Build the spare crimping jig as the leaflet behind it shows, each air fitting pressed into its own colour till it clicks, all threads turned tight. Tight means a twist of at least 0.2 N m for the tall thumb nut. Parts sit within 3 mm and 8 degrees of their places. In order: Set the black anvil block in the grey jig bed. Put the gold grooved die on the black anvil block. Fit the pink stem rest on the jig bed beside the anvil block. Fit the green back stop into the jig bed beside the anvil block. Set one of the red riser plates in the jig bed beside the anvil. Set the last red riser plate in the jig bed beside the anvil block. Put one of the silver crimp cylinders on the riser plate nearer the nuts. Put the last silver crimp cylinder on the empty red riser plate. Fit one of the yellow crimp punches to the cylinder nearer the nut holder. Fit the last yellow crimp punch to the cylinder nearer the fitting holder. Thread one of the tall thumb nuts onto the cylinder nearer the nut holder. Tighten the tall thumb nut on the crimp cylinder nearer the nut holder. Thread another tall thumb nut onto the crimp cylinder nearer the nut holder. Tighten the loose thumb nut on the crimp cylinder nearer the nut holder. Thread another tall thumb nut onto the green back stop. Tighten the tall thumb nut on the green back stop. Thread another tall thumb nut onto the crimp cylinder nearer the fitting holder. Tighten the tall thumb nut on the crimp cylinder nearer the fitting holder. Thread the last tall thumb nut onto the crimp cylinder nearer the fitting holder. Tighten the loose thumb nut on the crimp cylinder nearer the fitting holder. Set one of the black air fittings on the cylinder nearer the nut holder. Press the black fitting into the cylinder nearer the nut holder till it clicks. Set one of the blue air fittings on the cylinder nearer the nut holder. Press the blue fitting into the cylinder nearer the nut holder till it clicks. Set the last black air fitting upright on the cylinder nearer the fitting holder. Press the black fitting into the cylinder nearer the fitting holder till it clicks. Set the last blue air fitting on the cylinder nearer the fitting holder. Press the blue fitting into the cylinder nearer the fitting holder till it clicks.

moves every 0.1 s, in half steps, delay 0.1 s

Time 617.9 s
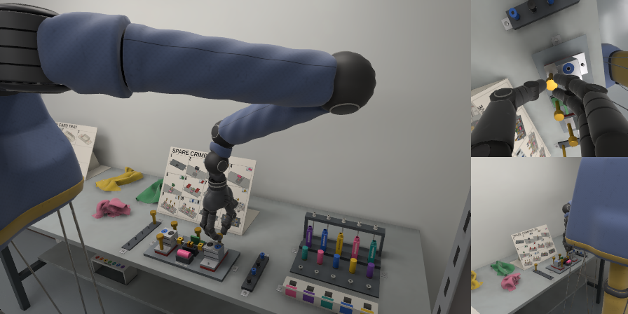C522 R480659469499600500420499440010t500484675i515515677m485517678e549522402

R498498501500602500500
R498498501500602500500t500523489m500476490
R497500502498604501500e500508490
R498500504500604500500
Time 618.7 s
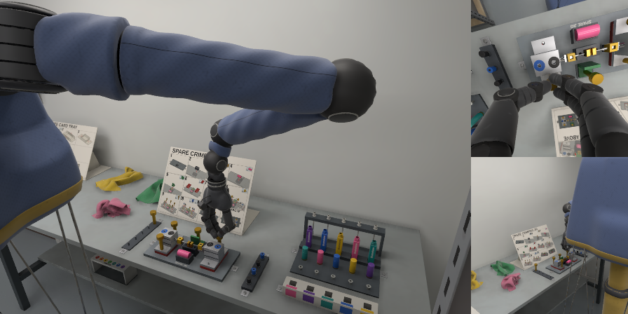C522 R480658467499600498431501572000t500492672i515507675m485518678e548525400

R505506504503602500500t500513494i500491495m500479492
R504506502502602499500e502504486
R506506501502604499500t500515493i500490494m500478491
R506506501502604499500
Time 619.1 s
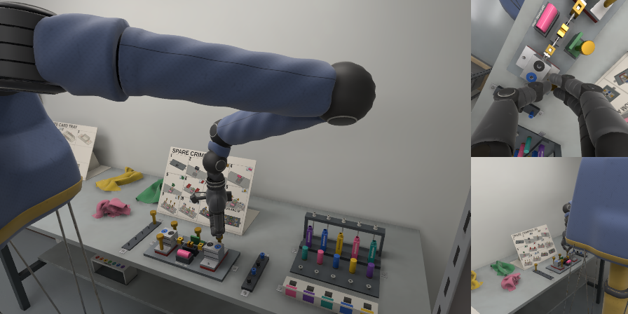C522 R479658467499600499496501600000t500493672i515507675m485518678e548526399

R506506498502602499500t500516492i500489494m500476491e499508483
R505506496502598499500
R506506495500572497500
R506506495500536497500
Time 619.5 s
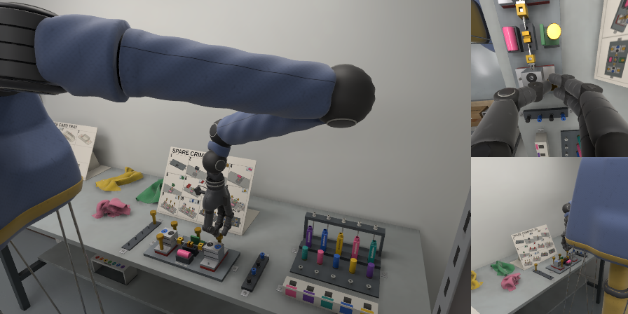C522 R478658468498600499562502578000t500492672i515507675m485518678e548528398

hold
hold
R507502492t500517491i500490493m500476490
R507500492t500512494i500493495m500480492
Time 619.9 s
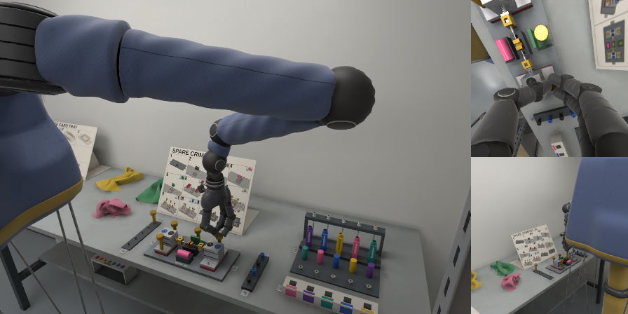C522 R478658468498600499573502568000t500492672i515506676m485518678e548528398

Rt500498500i500505499m500492496
Rt500485504i500516502m500504500
Rt500482505i500519503m500507500
R505494491500500497500t500479505i500523504m500509501
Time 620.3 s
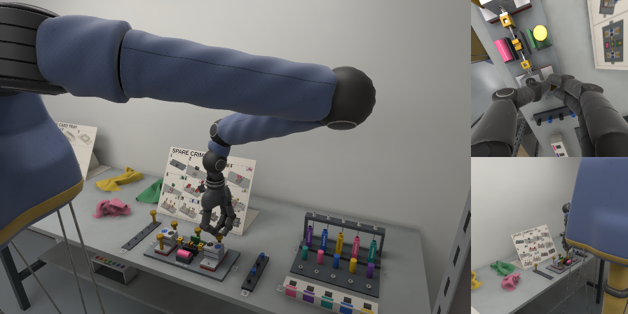C522 R478658468498600499573502568001t500489672i515507674m485518677e548528397

R507476492500494497500t500486503i500524505m500508501
R505452496499482498500t500496501i500525505m500505501
R478432514499450498500t500501500i500505501m500501500e504468525
R453426534499420498500t500503500i500496500m500498500e499470561
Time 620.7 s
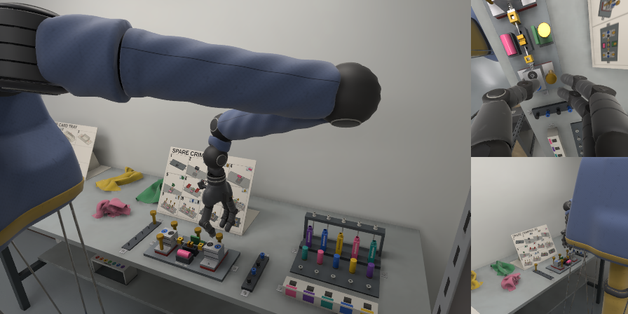C522 R479652467499600499567501575035t500471677i515532679m485527678e549526395

R432438550499398498500m500498500e491478593
R421456555498390497500i500495500
R420470557499388498500
R423482554499388498500e473502606
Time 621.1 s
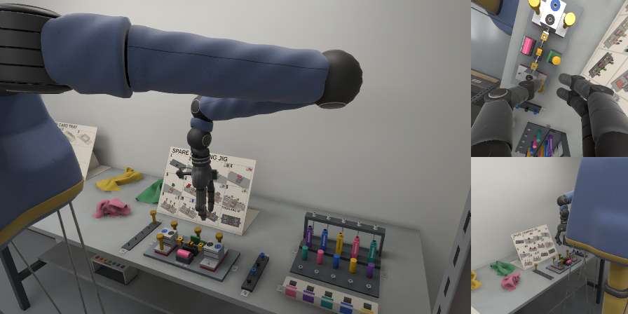C522 R466640477500600499499501600029t500474677i515526678m485525678e547522414

R427488549499390498500e473500599
R427490549500388500500e466498597
R428494551500388500500
R428498551500388500500
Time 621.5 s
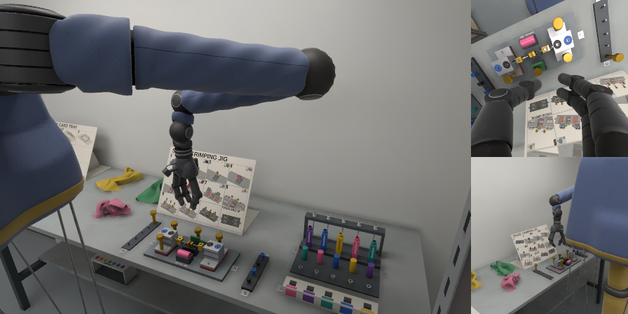C522 R451638488501600499427501568029t500474677i515525679m485525678e540522437

R428502551500388500500e458508583
R429504549502390499500e457500581
R431506548502390499500
R433510547500392500500
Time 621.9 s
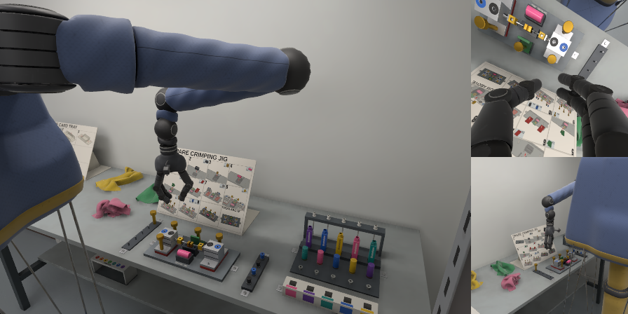C522 R437639499501600500400501494028t500474677i515525679m485525678e530522457

R431512548500394500500
R429518549500394500500e446504571
R427526549500394500500e435474586
R429532549502398499500e435468583
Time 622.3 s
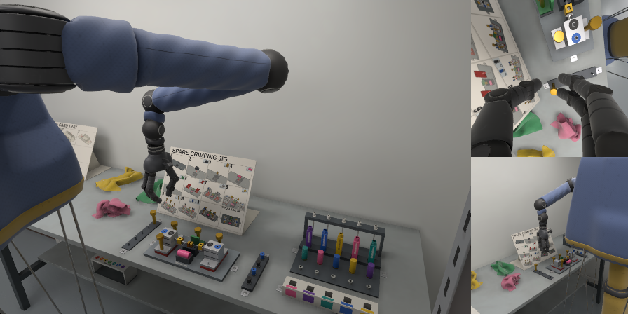C522 R422643509500600500434500425028t500474677i515525679m485525678e519524473

R439544545502404499500e439498565
R450558533500412500500e453522544
R469558522500432500500
R486548508503458500500
